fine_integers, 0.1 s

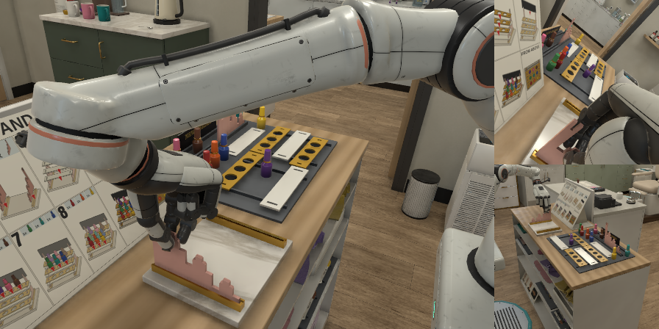R 600 288 111, 0 -6 -100, 0 -100 6, 2, tips 21 54 177, 33 78 178, 9 77 178, -14 61 79, -31 59 73. Base. Camera 299 673 509, 36 -79 -49, -90 -44 4
60042,28824,11067,30829,-66,-32,192,2126,5417,17654,3316,7758,17824,901,7719,17805,-1422,6096,7935,-3087,5890,7252,0,0,0

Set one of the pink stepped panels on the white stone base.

60066,28867,10946,30827,-66,-44,441,2126,5317,17654,3310,7918,17808,901,8019,17805,-1459,6067,7945,-2996,5841,7363,-13,-13,0
